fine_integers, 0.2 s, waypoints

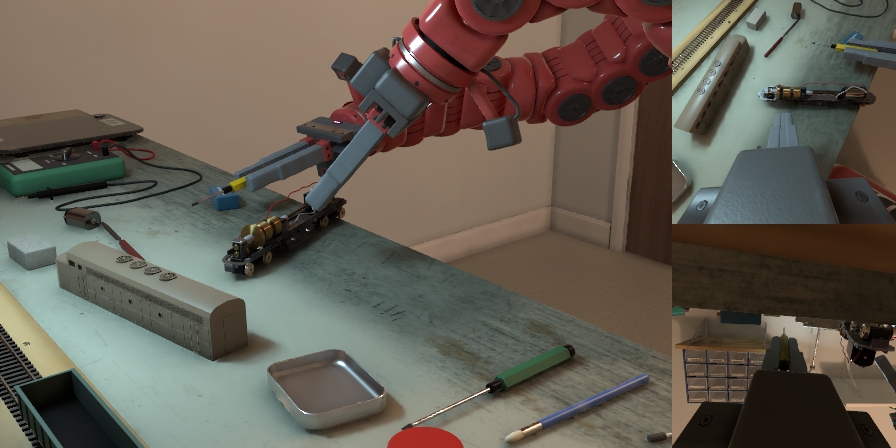R 558 -334 892, 98 8 -18, -8 100 0, 10. L 591 -149 924, 36 -53 -77, -82 -57 1, 0. Camera 991 448 1140, -54 -78 -32, -82 58 -3
55771,-33398,89210,-722,17526,631,987,59081,-14866,92369,23819,-12394,8615,0

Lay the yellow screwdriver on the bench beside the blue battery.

56147,-32802,87548,-700,16489,643,54,59131,-14906,92445,23818,-12391,8610,0
